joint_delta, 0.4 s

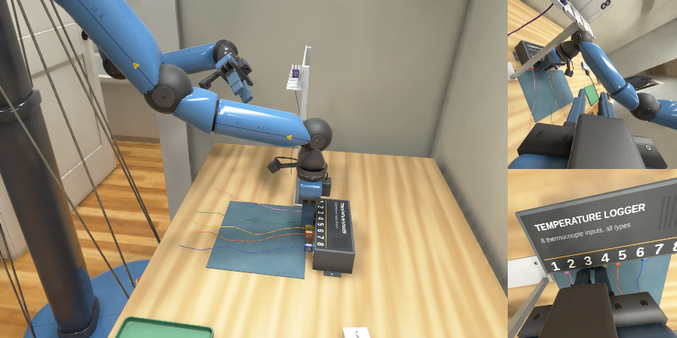R joints 10 27 50 0 -78 10, 575 -301 37, 0 0 -100, -34 -94 0, 13. L joints -14 3 100 73 -76 -24, 454 -93 291, 6 -97 -22, -63 -21 75, 26. Torso joints 804. Base. Camera 301 -1018 609, 17 85 -50, 98 -19 0

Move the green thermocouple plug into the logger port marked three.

R499488535500477501500 B500500500
